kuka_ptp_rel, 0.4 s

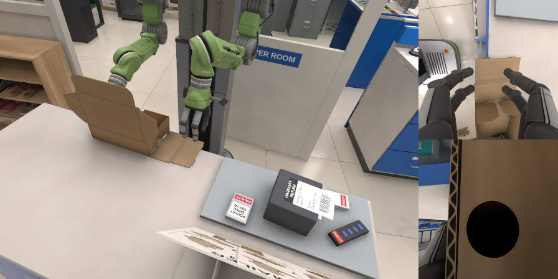R joints -11 -34 17 115 154 49 97, 483 -159 38, 84 0 -54, 2 100 5, 3, tips 18 -14 145, 18 5 145, -18 6 146, -18 -13 145. L joints -9 -41 59 97 132 129 -38, 402 151 60, 23 -1 -97, 97 -1 23, 53, tips 19 35 147, 18 -34 146, -18 -34 146, -18 35 146. Torso joints 752. Base. Camera 950 368 573, -70 -21 -68, -34 94 6

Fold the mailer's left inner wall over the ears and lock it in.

R: PTP_REL {A1 0.04, A2 0.06, A3 -0.03, A4 -0.09, A5 0.06, A6 -0.05, A7 -0.03}
R: GRIP(0.0)
L: PTP_REL {A1 4.92, A2 -2.37, A3 -17.15, A4 9.75, A5 15.57, A6 -30.17, A7 10.68}
L: GRIP(55.3)
L: SET_thumb({thumb_x -1.0, thumb_y 4.8, thumb_z 1.0})
L: SET_index({index_x 0.0, index_y -7.7, index_z 1.3})
L: SET_middle({middle_x 0.0, middle_y -8.8, middle_z 0.9})
L: SET_ring({ring_x 0.0, ring_y 5.3, ring_z 1.2})
